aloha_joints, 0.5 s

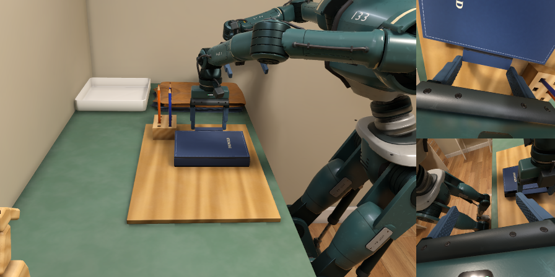R joints 71 86 -85 111 -31 72 -90, 325 -251 196, -17 87 -46, 98 16 -8, 110. L joints 91 -15 -115 59 104 -69 -19, 456 -130 57, 1 0 -100, 100 -1 1, 86. Torso joints 374. Base. Camera 546 1025 545, -7 -91 -42, -100 6 3
[1.591, -0.268, -2.007, 1.021, 1.823, -1.210, -0.338, 0.78, 1.237, 1.509, -1.477, 1.934, -0.543, 1.264, -1.572, 1.00, 0.374, 0.000, 0.000, 0.000]

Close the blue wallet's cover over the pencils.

[1.572, -0.267, -2.011, 1.010, 1.818, -1.204, -0.346, 0.75, 1.237, 1.508, -1.476, 1.934, -0.544, 1.263, -1.572, 1.00, 0.374, 0.000, 0.000, 0.000]
